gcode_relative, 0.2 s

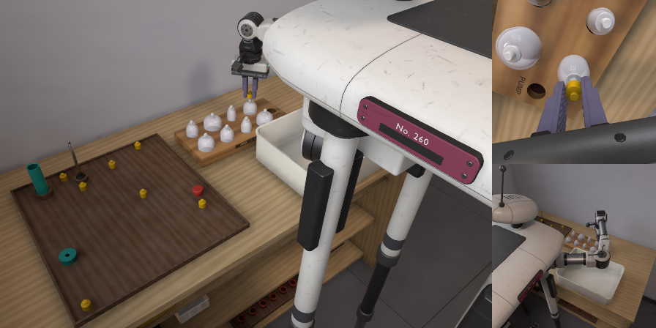R 727 -172 863, 0 0 -100, 79 61 0, 17. Base. Camera -169 538 1528, 60 -47 -64, -61 -79 1

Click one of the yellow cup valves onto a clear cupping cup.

G91 G1 X-0.3 Y-0.8 Z-7.3 A0.0 B0.0 C0.0 S8.8
